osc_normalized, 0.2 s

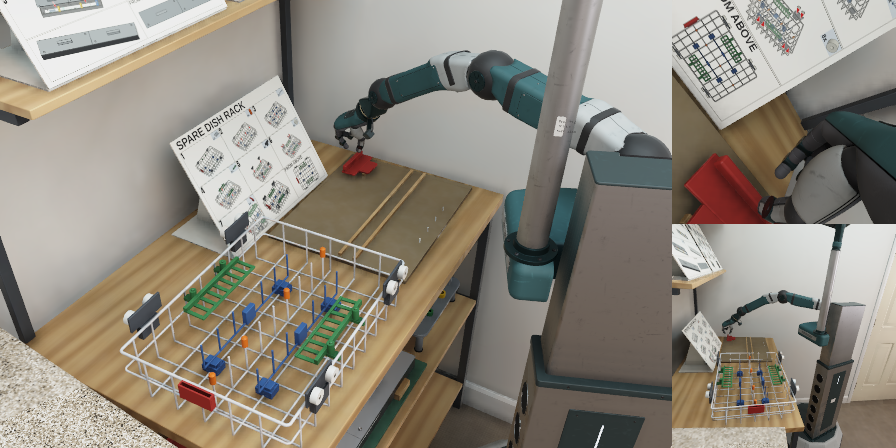R 607 557 76, 29 -12 -95, 37 93 0, 13, tips 15 27 124, 16 66 125, 6 44 74. Base. Camera -1023 374 998, 80 11 -58, 14 -99 0

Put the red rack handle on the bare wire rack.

[0.005, 0.001, 0.002, 0.000, 0.000, 0.000, 0.73, 0.000, 0.000, 0.000, 0.000, 0.000, 0.000, 0.000, 0.000, 0.000, 0.000, 0.000, 0.000]
